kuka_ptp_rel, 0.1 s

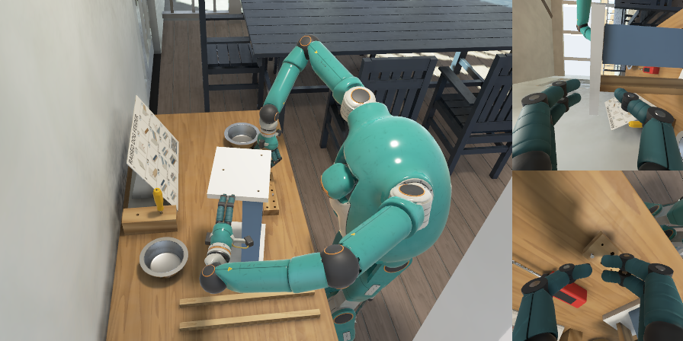R joints 95 93 -114 128 -95 51 96, 320 -336 92, 0 8 -100, -71 70 5, 11, tips 0 -16 128, 12 13 130, -12 12 130. L joints 98 63 -107 69 25 84 67, 509 135 368, -22 -98 0, 0 0 -100, 49, tips 0 33 145, 12 -33 147, -12 -32 147. Torso joints 478. Base. Camera 566 958 1283, -11 -72 -68, -99 12 4

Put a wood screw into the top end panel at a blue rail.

R: PTP_REL {A1 0.88, A2 -1.73, A3 -0.63, A4 -0.56, A5 -0.87, A6 0.42, A7 0.99}
R: GRIP(11.7)
L: PTP_REL {A1 0.43, A2 0.32, A3 0.08, A4 0.28, A5 -0.07, A6 -0.11, A7 0.11}
L: GRIP(48.7)
SET_torso({t1 -1.4})
